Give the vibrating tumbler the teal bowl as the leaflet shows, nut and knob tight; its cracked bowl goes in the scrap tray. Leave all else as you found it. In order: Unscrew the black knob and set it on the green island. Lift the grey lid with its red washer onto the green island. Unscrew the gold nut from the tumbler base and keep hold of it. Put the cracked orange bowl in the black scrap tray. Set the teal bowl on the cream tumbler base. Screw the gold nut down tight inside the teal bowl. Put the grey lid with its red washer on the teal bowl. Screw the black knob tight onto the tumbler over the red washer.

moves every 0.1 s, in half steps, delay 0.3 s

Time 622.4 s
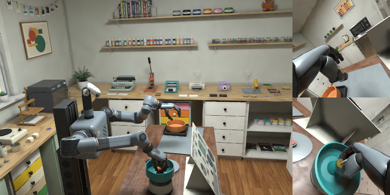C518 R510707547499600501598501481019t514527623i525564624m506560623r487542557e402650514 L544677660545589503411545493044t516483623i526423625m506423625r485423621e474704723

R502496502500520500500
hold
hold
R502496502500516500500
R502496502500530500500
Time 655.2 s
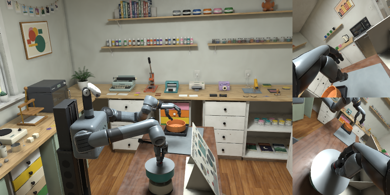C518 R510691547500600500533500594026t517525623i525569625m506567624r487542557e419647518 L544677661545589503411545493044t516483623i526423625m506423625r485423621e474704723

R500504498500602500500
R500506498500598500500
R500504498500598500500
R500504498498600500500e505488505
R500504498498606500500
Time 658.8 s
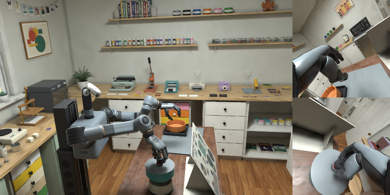C518 R510691547499600500581501442039t517518624i526575625m506575625r487541566e407640519 L544677661545589503411545493044t516483623i526423625m506423625r485423621e474704723

R502502500502406498500
R502502500502408498500
R502502500502404500500
R502502502502398500500e565492511
R503502504502394500500
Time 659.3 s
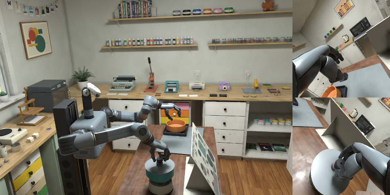C518 R510691547499600499595501531039t517519624i526575625m506575625r487540567e400647515 L544677661545589503411545493044t516483623i526423625m506423625r485423621e474704723

R503502504502392500500
R501500506502390500500
R499502506502392502500e602500540
R499502506502400502500
R501502506500416502500
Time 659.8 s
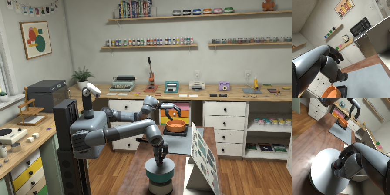C518 R510691547500600499531501595039t517519624i526575625m506575625r487540567e417646518 L544677660545589503411545493044t516483623i526423625m506423625r485423621e474704723

R500504502500442502500
R500504502500472502500
hold
hold
hold
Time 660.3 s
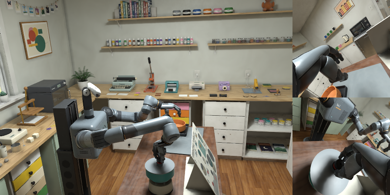C518 R510691548501600500453500588039t517519624i526575625m506575625r487540567e437648527 L544677661545589503411545493044t516483623i526423625m506423625r485423621e474704723

R500502502t500506500i499495500m500495500
hold
Ri499495500m500495500
Rt500500499i499494500m500494500
Rm500495500
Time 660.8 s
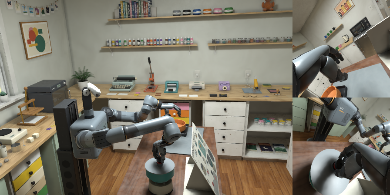C518 R510691548500600500449500586034t517521624i526572625m506572625r487540567e439648528 L544677661545589503411545493044t516483623i526423625m506423625r485423621e474704723

Ri500499500m500494500
Rt500507499i500498499m500499499
Rt501514498i500496498m500498498r500500497
Ri500495499m500497498
Rr500500497
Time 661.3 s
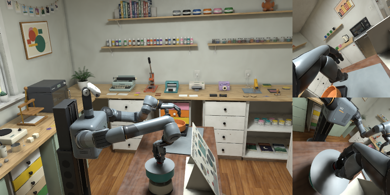C518 R510691548500600500449500586030t517520623i525568625m506566625r487540567e438648528 L544677661545589503411545493044t516483623i526423625m506423625r485423621e474704723

R500500502500512500500i500494499m500495498r500500497e492490501
R500502502500538500500r500500497
R500502500500564500500r500500497
R500502500502588500500r500500497e426488464
R502502498502602500500t501512497i500494498m500495498
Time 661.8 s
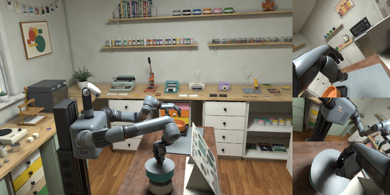C518 R510691548500600499456500590028t517523623i525568625m506567624r487541562e438647528 L544677661545589503411545493044t516483623i526423625m506423625r485423621e474704723

R500502498500604500500t501514497i499493498m500494498r500501497
R500504498500606500500i499492498m500493498
R500504498502606500500e412504478
R500504498502604500500t502514497r500501499
R500504498500600500500
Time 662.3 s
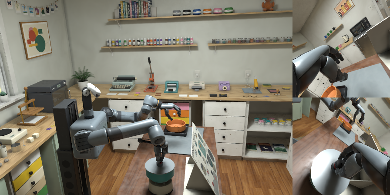C518 R510691547499600499538501592027t516524623i525568625m506567624r487541558e418646519 L544677661545589503411545493044t516483623i526423625m506423625r485423621e474704723

R500504498498598500500
R500504498498596500500
R500504498500598500500
R498504498500602502500e521482509
R498502498500604502500
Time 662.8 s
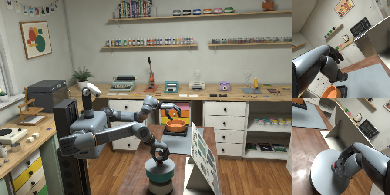C518 R510691547499600500597501525027t517524623i525568625m506567625r486542557e401648514 L544677661545589503411545493044t516483623i526423625m506423625r485423621e474704723

R498502498498606500500
R498502498498606500500
R498502498500606502500e579450543
R498502500500606502500
R496502499500606502500
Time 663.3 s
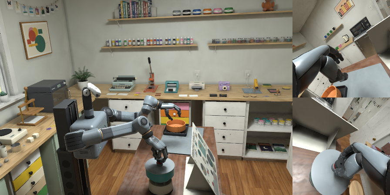C518 R510691547500600501577500436027t517524623i525568625m506567625r486542557e407644517 L544677661545589503411545493044t516483623i526423625m506423625r485423621e474704723

R496502499500604502500e575470558
R498502500500604502500e570468566
R498502502500602502500e561464575
R498502502500588502500e547468571
R498500502500568502500e532476559
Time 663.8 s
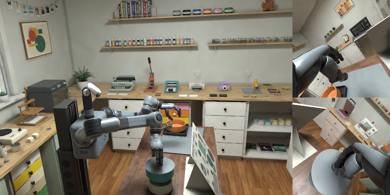C518 R510691547500600501489501401027t518523623i525567625m506566624r486542557e428634530 L544677661545589503411545493044t516483623i526423625m506423625r485423621e474704723

R498500502500538500500
hold
hold
Rt500515497
Rt500511498i500495499m500496498
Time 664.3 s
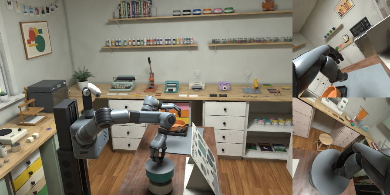C518 R510691547500600500433500426027t517523623i525567625m506566625r486542557e439628545 L544677661545589503411545493044t516483623i526423625m506423625r485423621e474704723

R498500502500496500500t500504500i500498500m500498500
R498500502500492500500t500499500i500501500m500501500
R498502502500480500500t500499500i500501500m500501500
R498502500500464500500t500498500i500502500m500502500e477490489
R498502500500434498500t500498500i500502500m500503500
R500502500500408498500t500496500i501505500m500507500r500499502
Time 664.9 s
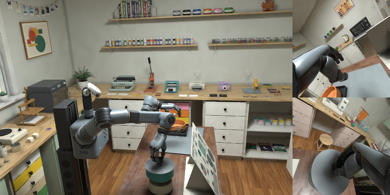C518 R510691547500600500436500423030t518521624i525568625m506567625r486542557e439628545 L544677661545589503411545493044t516483623i526423625m506423625r485423621e474704723

R500502500500394498500t500498500r500499505e425504442
R500502498500392498500t499500500r500498506
R502502500500392498500r500499506e420544423
R502504500500390498500r500499505
R502504498500392498500
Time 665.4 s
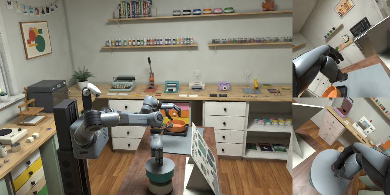C518 R509691547500600500504500400039t517517624i526574625m506574625r487541560e428627536 L544677661545589503411545493044t516483623i526423625m506423625r485423621e474704723

R502502500500392498500r500500502
R502502500500392498500
R502502502502390498500
R502502500502396498500
R502502500503402496500
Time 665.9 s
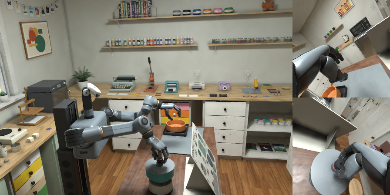C518 R510691547499600500586501449039t517518624i526574625m506575625r487540566e408641519 L544677660545589503411545493044t516483623i526423625m506423625r485423621e474704723

R502502500503406496500
R502500500500406498500
R504498501500404498500
R504500503502400498500
R502500502502396498500
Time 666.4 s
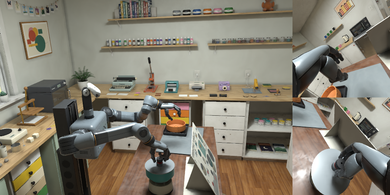C518 R510691547499600500592501538039t517519624i526574625m506575625r487540566e400648515 L544677661545589503411545493044t516483623i526423625m506423625r485423621e474704723

R501500504500392500500
R501500504500390500500
R501502504502390500500
R502502502502400500500e593506543
R500502502500414500500
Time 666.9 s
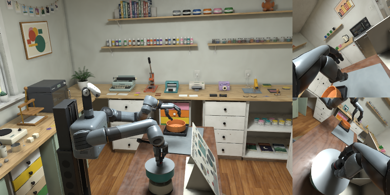C518 R510691547500600499523501597039t517519624i526574625m506575625r487540566e417645518 L544677660545589503411545493044t516483623i526423625m506423625r485423621e474704723

R499500504500438502500
R498502502500468502500
hold
hold
hold
